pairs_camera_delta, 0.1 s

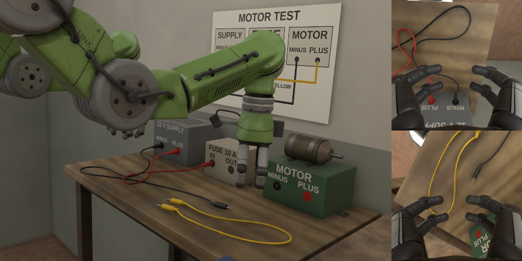R 107 108 760, -7 98 21, 14 -20 97, 37, tips 18 -30 132, 18 23 131, -18 23 131, -18 -23 131. L -205 18 1103, -4 98 21, -66 -18 73, 50, tips 18 33 132, 18 -33 132, -18 -33 132, -18 33 132. Base. Camera 336, 4 -98 -21

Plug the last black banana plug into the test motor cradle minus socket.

R: position x=-12 y=-3 z=+15 rotation rx=-0.1 ry=+8.7 rz=+2.3 grip=-11 thumb thumb_x=+0 thumb_y=+8 thumb_z=-1 index index_x=+0 index_y=-5 index_z=+0 middle middle_x=+0 middle_y=-5 middle_z=+0 ring ring_x=+0 ring_y=+5 ring_z=+0 | L: position x=-1 y=+1 z=+0 rotation rx=-0.4 ry=-0.2 rz=+0.1 grip=+1 thumb thumb_x=+1 thumb_y=+0 thumb_z=+0 index index_x=+0 index_y=-1 index_z=-1 middle middle_x=+0 middle_y=+0 middle_z=+1 ring ring_x=+0 ring_y=+0 ring_z=+0 | base forward=+0 left=+0 turn_left=+0.0
